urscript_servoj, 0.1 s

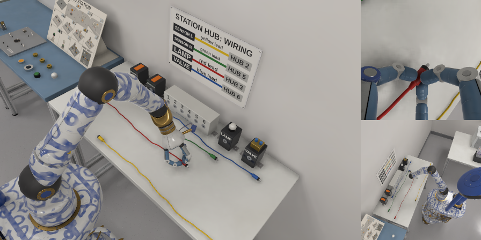R joints 14 34 12 110 121 -52 11, 498 -174 34, 1 -58 -81, -86 -42 29, 9, tips 0 -15 132, 8 4 129, -11 8 132. Torso joints 537. Base. Camera -17 -563 970, 53 43 -73, 68 -73 6
servoj([0.2382, 0.5927, 0.2162, 1.9271, 2.1042, -0.9007, 0.1897])
rq_move(239)
set_thumb([0.000, -0.015, 0.132])
set_index([0.008, 0.004, 0.129])
set_middle([-0.011, 0.008, 0.132])
set_torso([0.537])
set_base([0.000, 0.000, 0.0000])

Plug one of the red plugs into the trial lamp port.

servoj([0.2265, 0.5873, 0.2111, 1.9332, 2.0887, -0.9086, 0.2000])
rq_move(255)
set_thumb([0.000, -0.004, 0.124])
set_index([0.002, 0.001, 0.127])
set_middle([0.002, -0.005, 0.119])
